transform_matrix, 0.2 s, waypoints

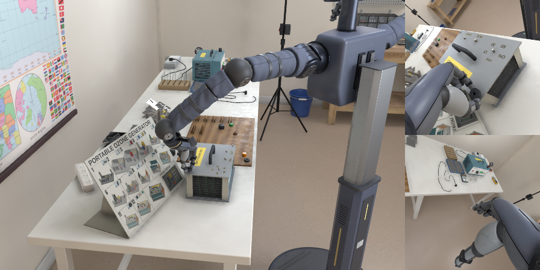R 362 -411 545, 0 0 -100, 100 0 0, 96, tips 15 -12 123, 21 106 124, 4 106 125, -13 107 122, -28 104 102. L 201 662 133, 0 0 -100, -31 95 0, 9, tips 15 -31 124, 15 -66 125, 6 -45 62, -10 -43 56, -22 -42 51. Base. Camera -928 1446 909, 72 -55 -42, -60 -80 0
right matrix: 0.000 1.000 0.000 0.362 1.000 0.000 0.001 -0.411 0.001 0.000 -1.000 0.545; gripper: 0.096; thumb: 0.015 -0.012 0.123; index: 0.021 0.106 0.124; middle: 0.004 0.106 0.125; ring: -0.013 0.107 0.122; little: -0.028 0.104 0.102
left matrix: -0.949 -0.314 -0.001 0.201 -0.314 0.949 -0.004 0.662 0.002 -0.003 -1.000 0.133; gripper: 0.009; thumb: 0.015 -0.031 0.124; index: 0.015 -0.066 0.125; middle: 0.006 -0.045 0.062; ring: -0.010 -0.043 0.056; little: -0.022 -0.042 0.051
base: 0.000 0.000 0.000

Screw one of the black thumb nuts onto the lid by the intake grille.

right matrix: 0.000 1.000 0.000 0.361 1.000 0.000 0.000 -0.411 0.000 0.000 -1.000 0.545
left matrix: -0.988 0.152 -0.003 0.201 0.152 0.988 -0.005 0.662 0.003 -0.005 -1.000 0.132; gripper: 0.000; thumb: 0.014 -0.043 0.120; index: 0.017 -0.052 0.121; middle: 0.006 -0.044 0.063
